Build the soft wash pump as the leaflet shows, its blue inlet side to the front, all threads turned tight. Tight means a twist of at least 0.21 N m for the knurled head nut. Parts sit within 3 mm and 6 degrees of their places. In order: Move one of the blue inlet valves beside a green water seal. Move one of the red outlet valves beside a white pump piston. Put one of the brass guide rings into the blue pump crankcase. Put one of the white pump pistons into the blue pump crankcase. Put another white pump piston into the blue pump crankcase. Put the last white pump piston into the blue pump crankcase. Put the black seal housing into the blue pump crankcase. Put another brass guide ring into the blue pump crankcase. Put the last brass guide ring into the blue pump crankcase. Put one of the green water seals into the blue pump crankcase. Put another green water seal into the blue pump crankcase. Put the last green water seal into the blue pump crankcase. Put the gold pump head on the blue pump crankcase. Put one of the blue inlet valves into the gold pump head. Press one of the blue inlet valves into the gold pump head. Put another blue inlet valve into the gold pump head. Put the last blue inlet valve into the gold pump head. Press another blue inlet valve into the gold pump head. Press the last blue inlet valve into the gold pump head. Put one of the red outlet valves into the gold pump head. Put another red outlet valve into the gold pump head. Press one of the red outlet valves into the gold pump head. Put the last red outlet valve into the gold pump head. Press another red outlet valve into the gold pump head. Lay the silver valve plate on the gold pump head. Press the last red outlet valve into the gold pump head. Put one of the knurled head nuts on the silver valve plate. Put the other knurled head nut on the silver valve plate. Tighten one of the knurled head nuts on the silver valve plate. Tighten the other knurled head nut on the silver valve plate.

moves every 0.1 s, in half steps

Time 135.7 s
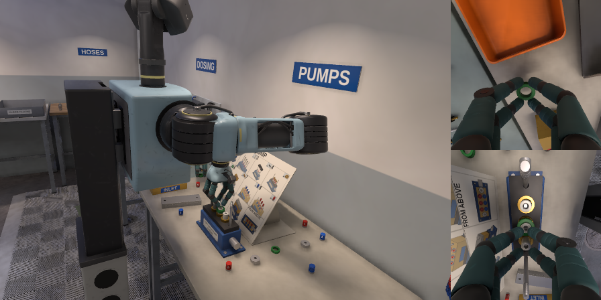C519 R500621461500600500414500450005t519489631i519510631m481512631r481488631e551548408 L475643566500600500517500402006t519511631i519489631m481489631r481511630e412551550

R496510503t500501500i500499500m500498500r500502500
R496506503t500505498i500492497m500493497r500507497
R496504503t500498501i500503501m500503501r500497501
R496504503i500503501m500502501r500498501
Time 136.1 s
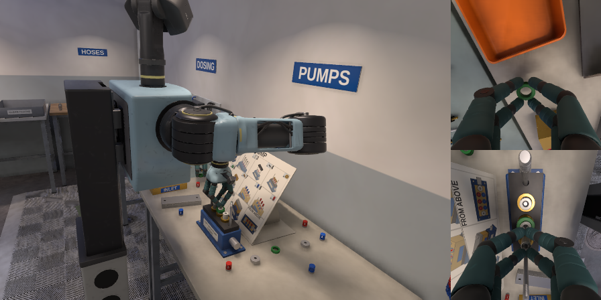C519 R499621462500600500414500450000t519491630i519507630m481508629r481492629e551549409 L475643566500600500517500402006t519511631i519489631m481489631r481511630e412551550

R495504504e500476504
Ri500503501m500501501r500499501e498476508
R496502503 Le491488500
R497492501
